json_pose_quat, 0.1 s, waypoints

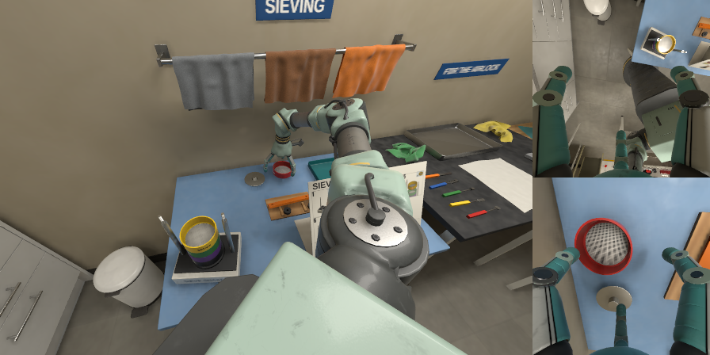R 422 -662 879, 4 -5 -100, -41 91 -6, 127, tips 0 -72 147, 61 36 147, -62 35 147. L 478 68 1461, 0 0 -100, 0 -100 0, 142, tips 0 82 147, 71 -41 147, -71 -41 147. Base. Head -54 44. Camera 74 -70 1471, 42 -58 -70, -81 -59 0
{"right": {"position": [0.422, -0.662, 0.879], "rotation": [0.014, -0.210, 0.977, -0.028], "gripper": 0.127, "thumb": [0.000, -0.072, 0.147], "index": [0.061, 0.036, 0.147], "middle": [-0.062, 0.035, 0.147]}, "left": {"position": [0.478, 0.068, 1.461], "rotation": [0.000, -1.000, 0.000, 0.000], "gripper": 0.142, "thumb": [0.000, 0.082, 0.147], "index": [0.071, -0.041, 0.147], "middle": [-0.071, -0.041, 0.147]}, "base": [0.000, 0.000, 0.000], "head": [-0.942, 0.768]}

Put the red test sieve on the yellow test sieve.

{"right": {"position": [0.428, -0.695, 0.867], "rotation": [0.014, -0.197, 0.980, -0.032], "index": [0.061, 0.035, 0.147]}, "left": {"position": [0.478, 0.069, 1.460]}, "base": [0.000, 0.000, 0.001], "head": [-0.939, 0.767]}
